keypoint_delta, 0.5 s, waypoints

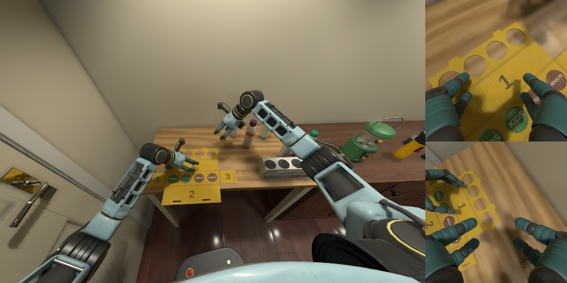R 38 475 487, -47 87 14, 43 9 90, 54, tips 19 -35 118, 19 35 118, -19 35 118, -19 -35 118. L -125 578 387, 35 84 42, 81 -4 -59, 87, tips 19 51 131, 19 -51 131, -19 -51 131, -19 51 131. Base. Head -12 48. Camera 618, 0 75 67, 100 0 0

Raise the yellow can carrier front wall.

R500500500498500496502501504t500500500i500501501m500501501r500499501 L440503452507488396612484482t500500500i500499500m500500500r500500500
